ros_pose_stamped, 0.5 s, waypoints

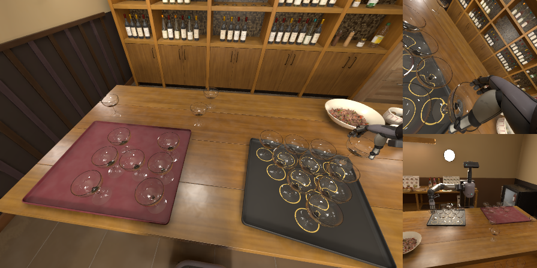R 541 -497 1081, 0 0 -100, 99 12 0, 81, tips 9 -6 104, 19 88 103, 3 89 102, -12 87 102. Base. Camera 131 7 1499, 68 9 -72, 13 -99 0
pose: {position: {x: 0.5405, y: -0.4970, z: 1.0805}, orientation: {x: -0.662, y: -0.749, z: 0.001, w: 0.000}}
gripper: {position: 0.0806}
thumb: {thumb_x: 0.0094, thumb_y: -0.0064, thumb_z: 0.1039}
index: {index_x: 0.0185, index_y: 0.0882, index_z: 0.1029}
middle: {middle_x: 0.0032, middle_y: 0.0890, middle_z: 0.1021}
ring: {ring_x: -0.0115, ring_y: 0.0869, ring_z: 0.1022}
base: {forward: 0.0000, left: 0.0000, turn_left: 0.000}

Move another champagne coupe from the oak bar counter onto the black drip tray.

pose: {position: {x: 0.5365, y: -0.4888, z: 1.0366}, orientation: {x: -0.662, y: -0.749, z: 0.003, w: -0.002}}
gripper: {position: 0.0676}
thumb: {thumb_x: 0.0082, thumb_y: 0.0055, thumb_z: 0.1058}
index: {index_x: 0.0176, index_y: 0.0842, index_z: 0.1039}
middle: {middle_x: 0.0029, middle_y: 0.0851, middle_z: 0.1031}
ring: {ring_x: -0.0107, ring_y: 0.0824, ring_z: 0.1030}
base: {forward: 0.0000, left: 0.0001, turn_left: 0.000}
